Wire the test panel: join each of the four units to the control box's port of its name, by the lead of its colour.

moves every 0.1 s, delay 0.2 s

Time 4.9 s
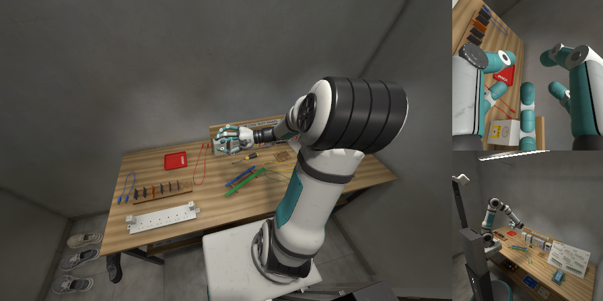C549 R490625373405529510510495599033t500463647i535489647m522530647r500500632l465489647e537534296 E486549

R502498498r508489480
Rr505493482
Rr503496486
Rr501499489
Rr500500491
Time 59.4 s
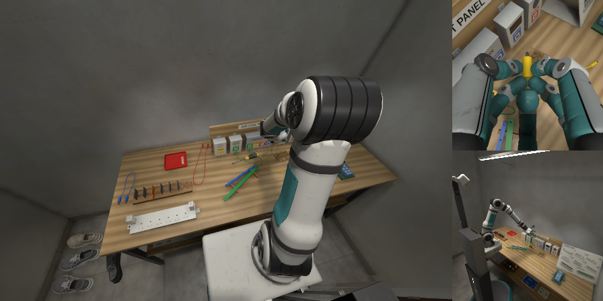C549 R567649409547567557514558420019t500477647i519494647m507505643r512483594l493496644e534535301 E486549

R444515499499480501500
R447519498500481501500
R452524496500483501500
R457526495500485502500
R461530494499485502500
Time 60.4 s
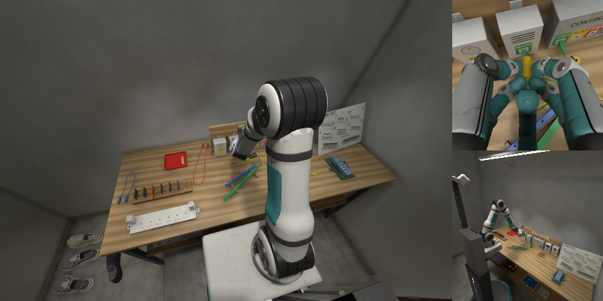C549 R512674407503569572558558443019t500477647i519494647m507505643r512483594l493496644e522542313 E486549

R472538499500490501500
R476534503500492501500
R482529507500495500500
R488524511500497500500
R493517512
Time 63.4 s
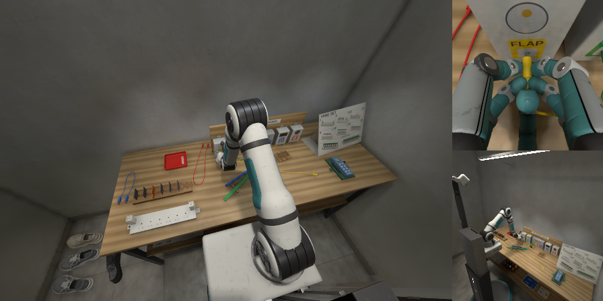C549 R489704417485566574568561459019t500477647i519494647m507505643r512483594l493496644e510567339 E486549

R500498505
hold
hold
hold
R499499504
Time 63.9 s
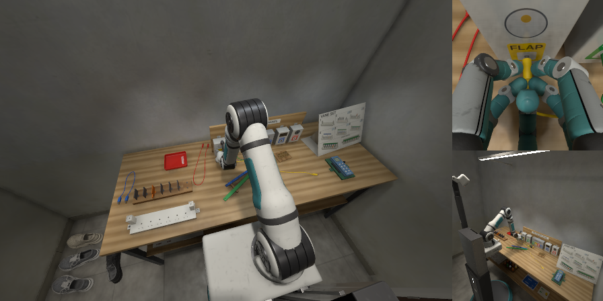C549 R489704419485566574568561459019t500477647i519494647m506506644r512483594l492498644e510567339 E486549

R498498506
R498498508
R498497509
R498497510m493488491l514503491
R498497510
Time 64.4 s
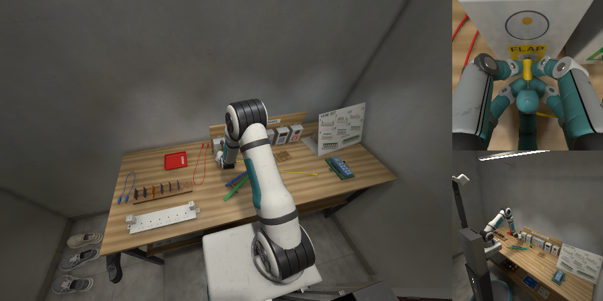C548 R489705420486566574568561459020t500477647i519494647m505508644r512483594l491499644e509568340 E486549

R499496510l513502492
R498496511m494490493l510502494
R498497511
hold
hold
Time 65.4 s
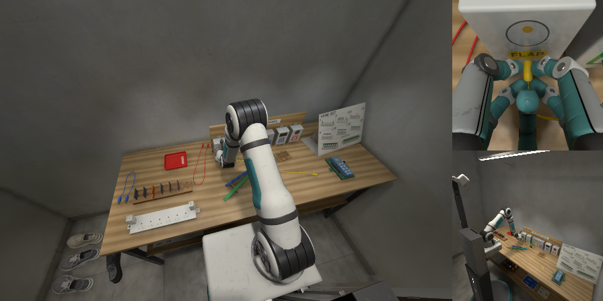C549 R489704420485566574568561459020t500477647i519494647m505508644r512483594l491499644e510568339 E486549

Rm493494495l508506495
Rm494496496l506505496
Rm495496496l504504497
Rm504506501l492497502
Rl493498501
Rm504506501
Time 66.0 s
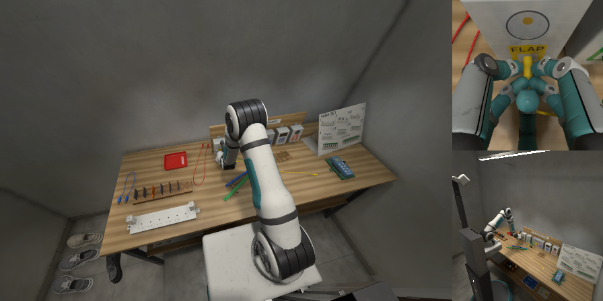C549 R489704419485565574568561460019t500477647i519494647m506505643r512483594l495497643e509568339 E486549

Rm504506501l492498502
Rm500503502l496499502
Rm498500502l498500502
Rm497498501l501501502
Rm498499501
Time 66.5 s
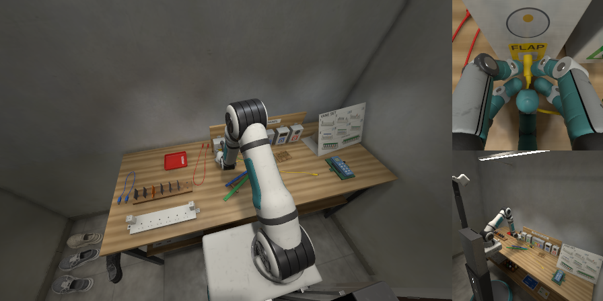C549 R489705418485566574568561459024t500477647i519494647m511512644r512483594l485494645e509568339 E486549

hold
hold
R502490496
R503480491
R505472484
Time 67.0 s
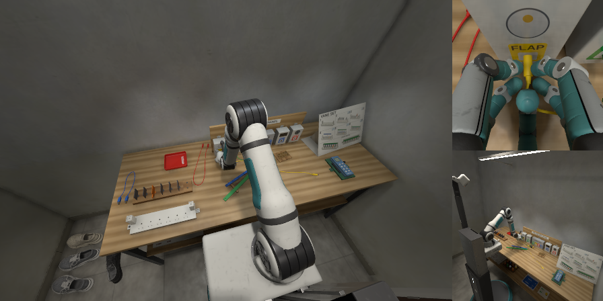C549 R489704418485566574568561459023t500477647i519494647m508512646r512483594l486495647e509568339 E486549

R506469479
R507469477
R507471477
R507474479
R506478482
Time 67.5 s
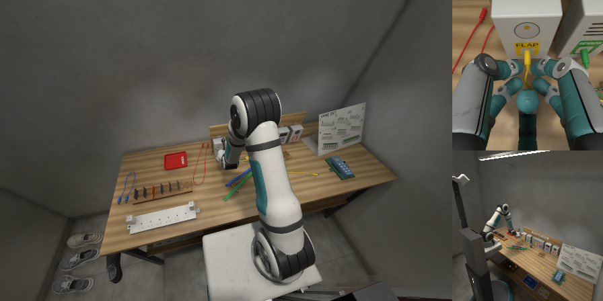C549 R491689409485565574568561460023t500477647i519494647m508512646r512483594l486495647e512555328 E486549

R504487489
hold
hold
hold
hold
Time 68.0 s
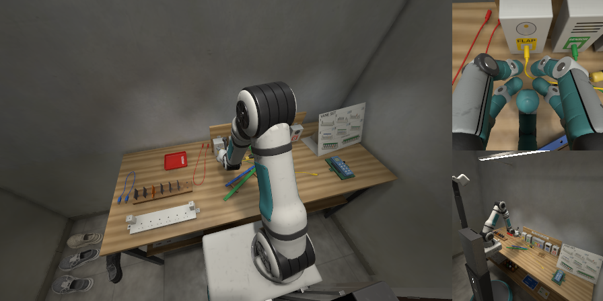C549 R493682403485565574568561460023t500477647i519494647m508512646r512483594l486495647e515547320 E486549

B500506500
B500517500
B500530500
B500540500
B500549500
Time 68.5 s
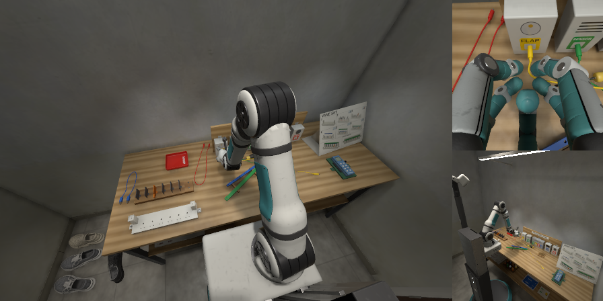C549 R492682403485566574568561460023t500477647i519494647m508512646r512483594l486495647e515547319 E486549

B500555500
B500558500
B500557500
R501499499 B500555500
B500550500
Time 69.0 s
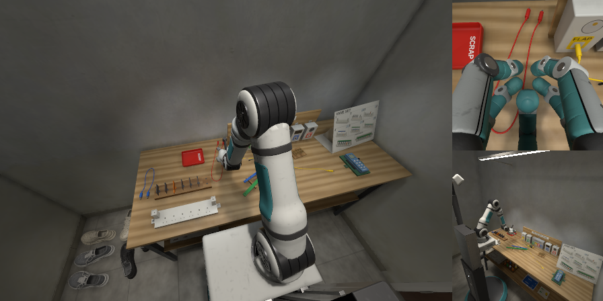C549 R493682403485566574568561460023t500477647i519494647m508512646r512483594l486495647e518547320 E486549

B500543500
B500533500
B500522500
B500510500
hold
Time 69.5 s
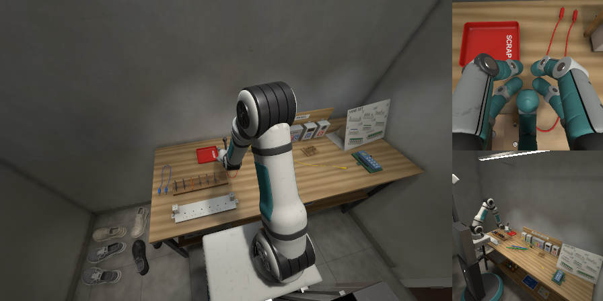C548 R494682403486565574568561459023t500477647i519494647m508512646r512483594l486495647e518547320 E486549

hold
R512498499500502500500 B500500500
R522497500500504500500
R534495500500507500500
R543494501500510500500
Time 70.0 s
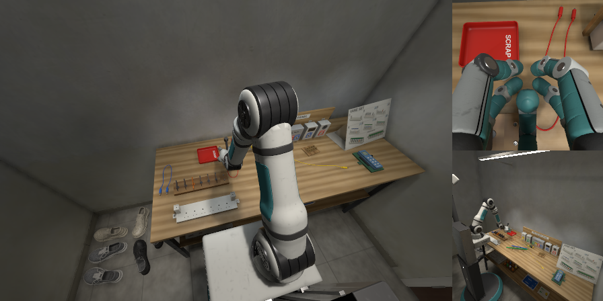C549 R496682403487566574567561458023t500477647i519494647m508512646r512483594l486495647e516547319 E486549

R551494502500512500500
R556494502500514500500
R557493502500517500500
R556493501500518500500
R556494501500519499500
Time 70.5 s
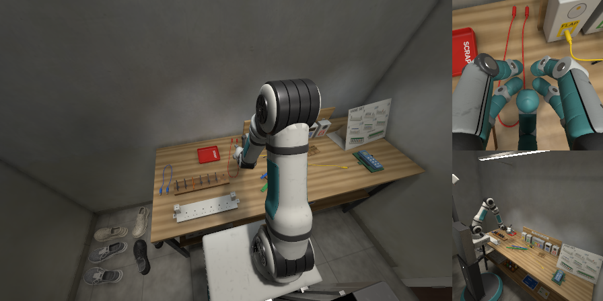C549 R522679404502566575557561445023t500477647i519494647m508512646r512483594l486495647e525544318 E486549

R557494502500520499500
R556494503501521499500
R556495503501522500500
R556497502500523500500
R557498502500523499500
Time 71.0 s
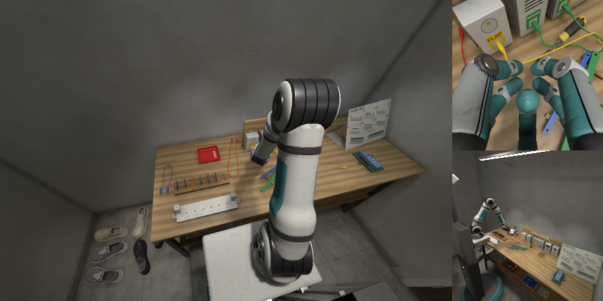C549 R552676405529565570533561428023t500477647i519494647m508512646r512483594l486495647e533543317 E486549

R557499502500523499500
R556500503500523500500
R556502503500524500500
R556504503500524499500
R556505503499523499500
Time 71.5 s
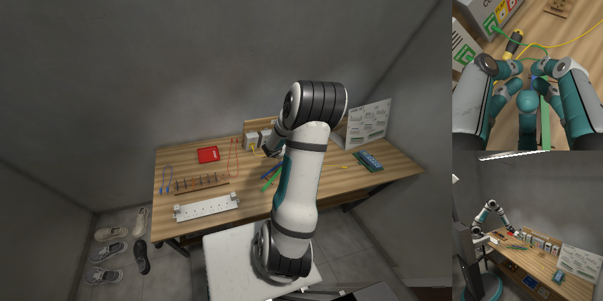C549 R584676405555566552501561421023t500477647i519494647m508512646r512483594l486495647e540546321 E486549

R556506503499522500500
R556506503500521500500
R556507503500521499500
R556507503500520499500
R556507503500518499500
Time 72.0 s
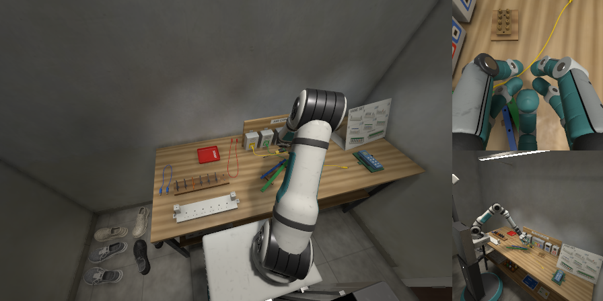C549 R615680406571566525469561427023t500477647i519494647m508512646r512483594l486495647e550556330 E486549

R556508502500517500500
R554509502501516500500
R549510501501513499500
R544511500500510499500
R538511500500508499500
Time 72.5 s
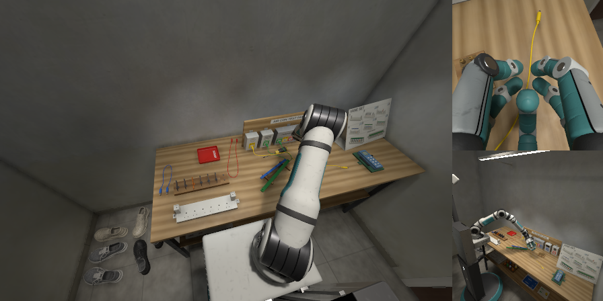C549 R645685407575566500447561441023t500477647i519494647m508512646r512483594l486495647e564572338 E486549

R532512499500506499500
R525513498500503500500
R518512497
R509507498501500499500
hold
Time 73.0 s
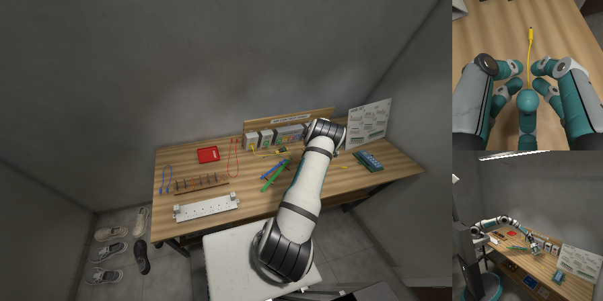C549 R663692406574566491440560447023t500477647i519494647m508512646r512483594l486495647e574588342 E486549

hold
R499498499500500500500
hold
hold
hold
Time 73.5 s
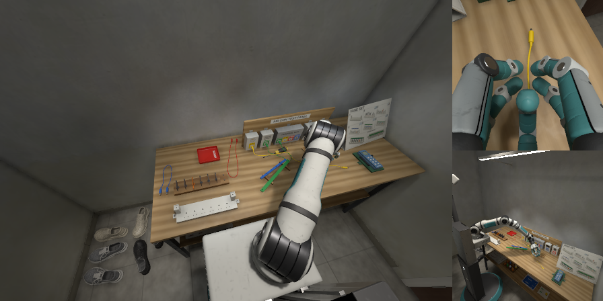C549 R664694406575566491440561448023t500477647i519494647m508512646r512483594l486495647e575590342 E486549

hold
R498498499
R497498499
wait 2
R508504497
R517510495
R524516494
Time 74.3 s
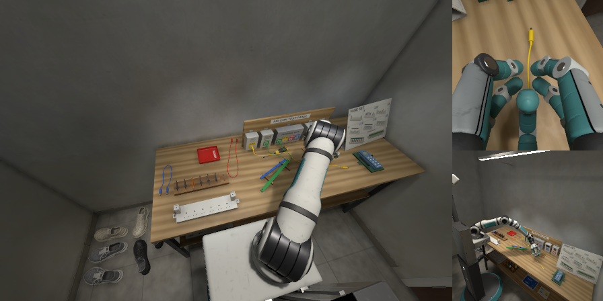C549 R664694406575566491440561448023t500477647i519494647m508512646r512483594l486495647e575590342 E486549

R527518495500501500500
R528520493
R527520494
R526519494
R523519495501501500500
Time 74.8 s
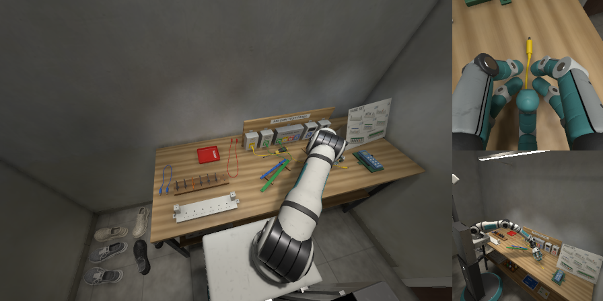C549 R676702403574566490440560448023t500477647i519494647m508512646r512483594l486495647e582602341 E486549

R518518496
R513515497
R510512497
R507509497
R503504498
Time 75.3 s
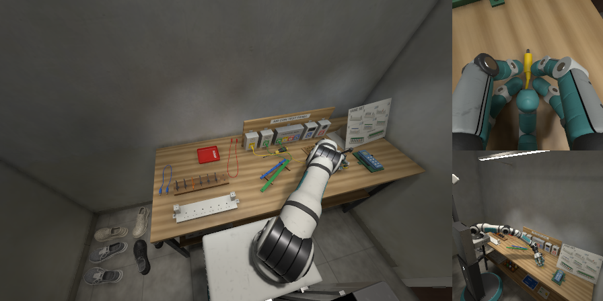C549 R688713401574566489439560449023t500477647i519494647m508512646r512483594l486495647e587619339 E486549

Rm500501501l499501500
Rm499502502l497502501
R499501499m499504503l496503501
Rm499505503l495504502
Rm493495498l507506498
Rm489489491l513506491
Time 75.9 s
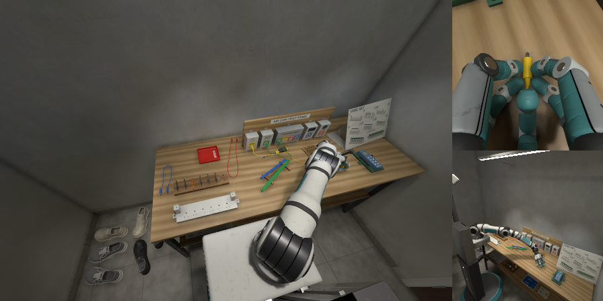C549 R690715401575566490439561449022t500477647i519494647m508509647r512483594l488495646e588623339 E486549

Rm490490491
Rm492495494l506505494
Rm492497496l505506496
R499498499
Rm493498497
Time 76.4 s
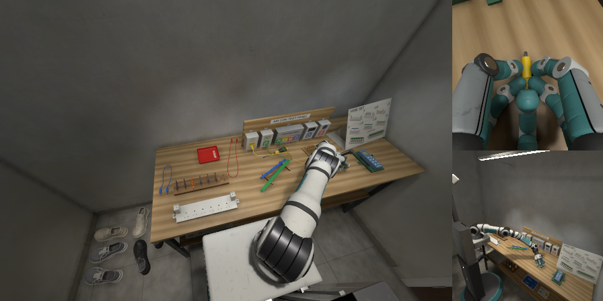C549 R690716401574566490439561449019t500477647i519494647m506505644r512483594l492496644e587624339 E486549

hold
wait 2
R497488499500499500500
R495476499499497500500
R488467501497491502500
R478466501495485504500
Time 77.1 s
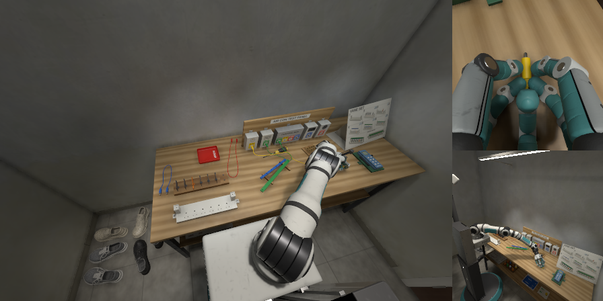C549 R689715401574566490439561449019t500477647i519494647m505507645r512483594l491498644e587621339 E486549

R469464501495480506500
R463465501497478507500
R459467502499476508500
R456469503501475509500
R456473504501474507500
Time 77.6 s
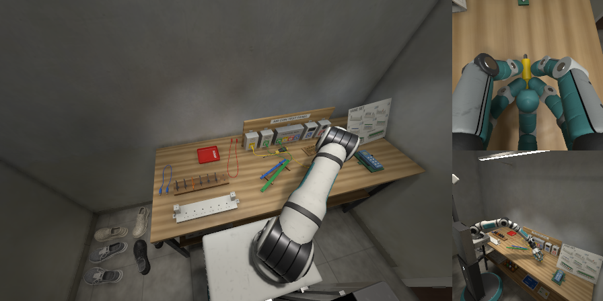C549 R677697403570571507453553429019t500477647i519494647m504508645r512483594l490498644e583589336 E486549

R457479506501474505500
R459487509501474504500
R462492511500473502500
R465496511499473500500
R468500512499473498500
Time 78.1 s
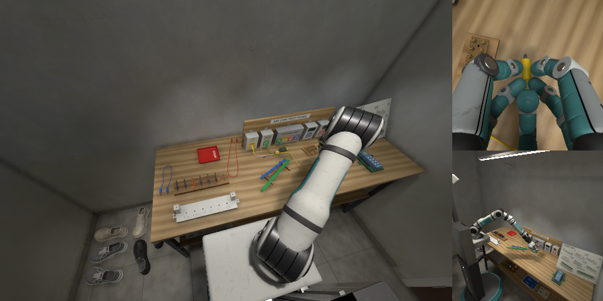C549 R653685408551578537486550415019t500477647i519494647m504508645r512483594l490498644e576566326 E486549

R469504513499473498500
R468507513500473499500
R467510516501473501500
R466513519503473502500
R464517522505475503500
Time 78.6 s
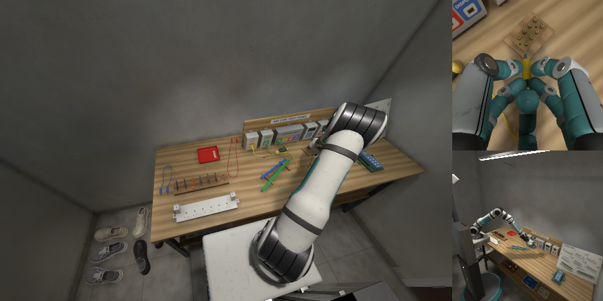C549 R635686416529577556531548418019t500477647i519494647m504508645r512483594l490498644e574563325 E486549

R464519524506476504500
R468519525505478503500
R474518523504482501500
R481517521503488500500
R487516519503492500500
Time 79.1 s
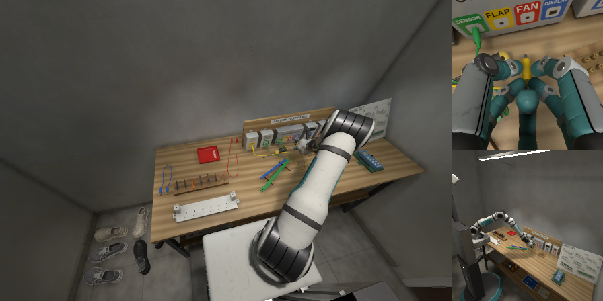C549 R616695429497574568561555443019t500477647i519494647m504508645r512483594l490498644e577573331 E486549

R492513516
R496510512
R498505506
hold
hold
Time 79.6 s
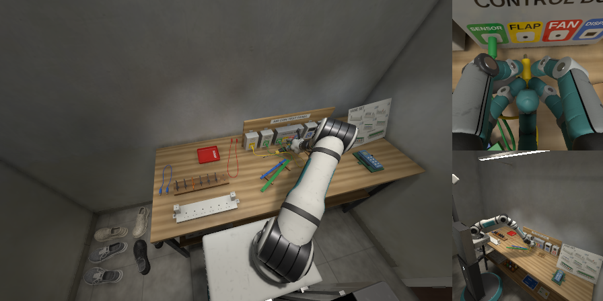C549 R609703439488571569568557454019t500477647i519494647m504508645r512483594l490498644e578585338 E486549

hold
hold
R499498503501500500500
R498497506503500501500
R497497507503501501500
R498498506503501500500
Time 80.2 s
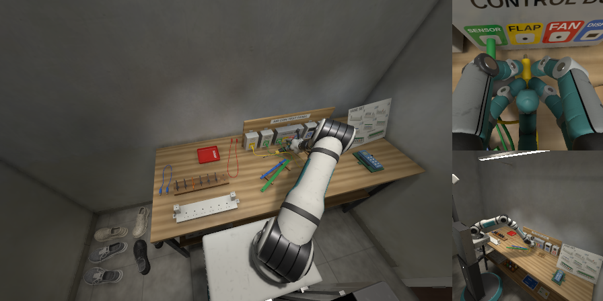C549 R609704440488571570568557454019t500477647i519494647m504508645r512483594l490498644e578586338 E486549

R498498505
R498499503
R498498503
R499498503
R499498503
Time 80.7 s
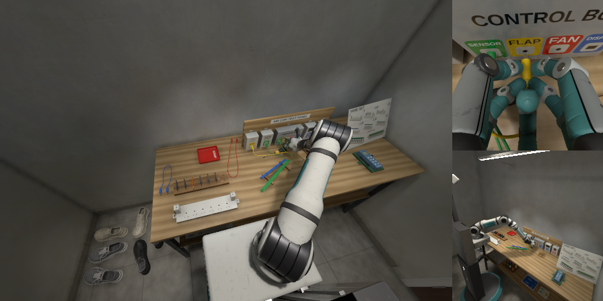C549 R608704444488568572567559456019t500477647i519494647m504508645r512483594l490498644e577587339 E486549

R499499502
R498499502
R498499503
R498499503
R498499503
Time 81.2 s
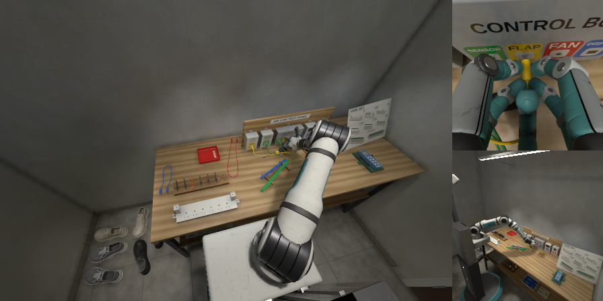C549 R608703446488568572567559456020t500477647i519494647m504508645r512483594l490499644e577588340 E486549

R498498503
hold
hold
hold
R498499503
